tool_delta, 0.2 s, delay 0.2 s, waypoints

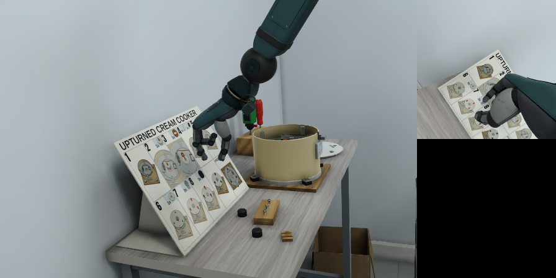R -18 288 968, 0 98 18, -96 -5 27, 13, tips 15 27 124, 15 67 126, 6 43 74. Base. Camera 499, -2 25 97, 100 10 0

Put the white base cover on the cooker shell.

R500500500500501500499t500500500i500500500m500500500 B438500500
